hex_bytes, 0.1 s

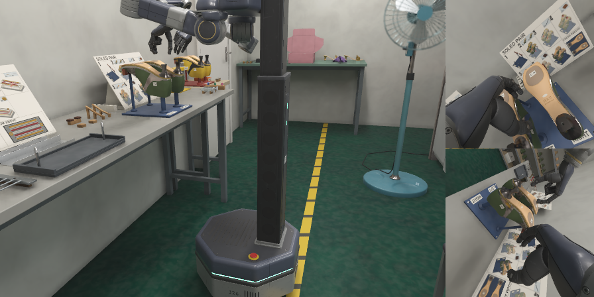R -236 80 1912, -48 86 16, -32 0 -95, 58, tips 15 10 124, 24 84 125, 7 84 126, -10 40 66, -21 39 59. L -289 68 1651, -4 100 1, 95 4 -32, 59, tips 15 -10 125, 24 -84 126, 6 -84 126, -10 -40 66, -22 -39 59. Base. Camera 1203, -1 32 95, 100 3 0

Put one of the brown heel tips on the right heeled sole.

80080080080080080063D8008008008008008008008008008008008008008008007127507FE80080080063C800800800800800800800800800800800800800800800800800800
